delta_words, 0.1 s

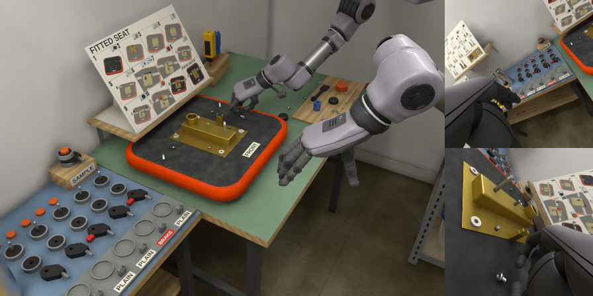R 39 818 1253, -21 94 27, -95 -13 -29, 9, tips 16 29 109, 22 63 109, 5 43 74, -11 40 66, -27 37 60. L 155 494 542, -2 100 -8, 97 0 -25, 96, tips 15 12 123, 26 -105 124, 5 -106 125, -16 -106 122, -40 -102 103. Base. Camera 893, -2 62 79, 100 3 0

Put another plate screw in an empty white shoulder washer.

R right 0 tipaway 1 tipleft 1 close 1t500500500i500500500m500500500r500500500l500500500 L right 0t500500500i500500500m500500500l500500500 B500500500
